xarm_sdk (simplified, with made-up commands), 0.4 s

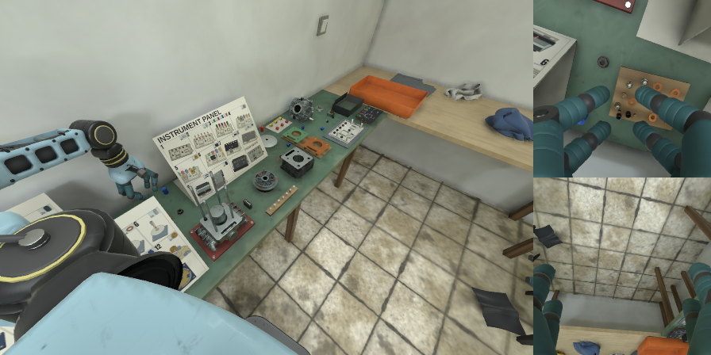R 419 -340 1138, 34 0 -94, 0 100 0, 112, tips 19 -66 131, 19 66 131, -19 66 131, -19 -66 131. L 244 573 960, 5 -10 -99, -99 -10 -4, 21, tips 19 19 131, 19 -18 131, -19 -18 131, -19 18 131. Base. Head 31 49. Camera 118 41 1464, 56 34 -75, 52 -85 0
right.set_servo_cartesian([418.6, -339.9, 1137.6, 179.8, 19.8, 179.9])
right.set_gripper_position(850)
right.move_thumb(18.6, -66.0, 131.1)
right.move_index(18.6, 66.0, 131.1)
right.move_middle(-18.6, 66.0, 131.1)
right.move_ring(-18.6, -66.0, 131.1)
left.set_servo_cartesian([244.2, 573.1, 959.6, -177.9, -5.8, -84.4])
left.set_gripper_position(158)
left.move_thumb(18.6, 18.6, 130.6)
left.move_index(18.6, -18.4, 130.8)
left.move_middle(-18.6, -18.1, 130.9)
left.move_ring(-18.6, 18.3, 131.2)
base.move(0.0, 0.0, 0.0)
head.move(31.4, 48.7)

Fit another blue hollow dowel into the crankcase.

right.set_servo_cartesian([418.9, -339.9, 1137.5, 179.7, 19.8, 179.9])
right.move_thumb(18.6, -65.8, 131.2)
right.move_index(18.6, 65.7, 131.2)
right.move_middle(-18.6, 65.7, 131.2)
right.move_ring(-18.6, -65.7, 131.2)
left.set_servo_cartesian([214.7, 596.8, 917.2, -181.0, -3.0, -49.3])
left.move_index(18.6, -18.2, 130.6)
left.move_middle(-18.6, -18.7, 130.8)
left.move_ring(-18.6, 19.1, 131.2)
base.move(0.0, 0.1, 0.0)
